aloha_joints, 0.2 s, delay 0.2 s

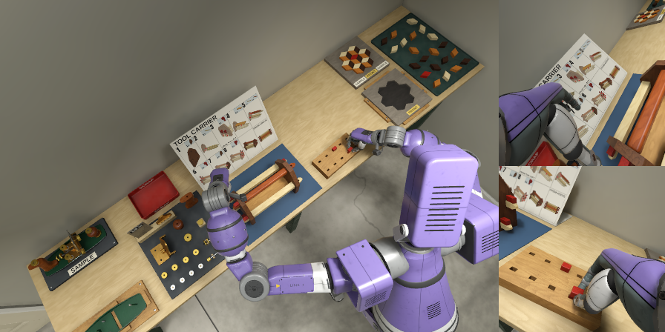R joints 77 45 -48 115 53 -73 42, 521 -96 59, -7 21 -97, 95 31 0, 0, tips 15 36 124, 16 59 125, 7 44 66, -10 41 58. L joints 98 77 -38 85 88 -84 -10, 514 464 243, 0 0 -100, -97 26 0, 60, tips 15 4 124, 15 -98 125, 6 -43 74, -10 -40 66. Torso joints 388. Base. Camera 119 443 1349, 36 -7 -93, -37 -92 -8
[1.717, 1.337, -0.667, 1.478, 1.540, -1.468, -0.172, 0.62, 0.015, 0.004, 0.124, 0.015, -0.098, 0.125, 0.006, -0.043, 0.074, -0.010, -0.040, 0.066, 1.347, 0.778, -0.841, 2.007, 0.928, -1.269, 0.725, 0.00, 0.015, 0.036, 0.124, 0.016, 0.059, 0.125, 0.007, 0.044, 0.066, -0.010, 0.041, 0.058, 0.388, 0.000, 0.000, 0.000]

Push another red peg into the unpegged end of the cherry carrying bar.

[1.717, 1.337, -0.667, 1.475, 1.540, -1.467, -0.174, 0.62, 0.016, 0.004, 0.124, 0.015, -0.098, 0.125, 0.006, -0.043, 0.074, -0.010, -0.040, 0.066, 1.487, 0.643, -0.839, 2.011, 0.933, -1.433, 0.838, 0.00, 0.019, 0.067, 0.108, 0.022, 0.029, 0.109, 0.007, 0.045, 0.063, -0.010, 0.041, 0.057, 0.388, 0.000, 0.000, 0.000]
